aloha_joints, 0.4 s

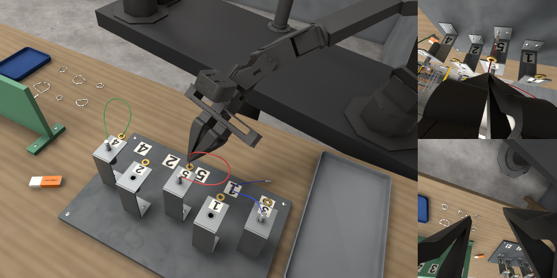R joints 37 -10 102 1 78 -9, 329 -262 1051, 11 11 -99, -72 69 -1, 46. L joints 33 21 88 -38 29 54, 587 197 994, 75 -14 -64, 13 99 -6, 0. Camera 833 384 1408, -55 -34 -76, -59 80 6
[0.580, 0.361, 1.530, -0.657, 0.510, 0.936, 0.00, 0.648, -0.169, 1.784, 0.018, 1.370, -0.160, 0.70]

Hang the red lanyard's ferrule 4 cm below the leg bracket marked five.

[0.582, 0.380, 1.557, -0.711, 0.476, 0.994, 0.00, 0.648, -0.169, 1.784, 0.018, 1.370, -0.160, 0.70]
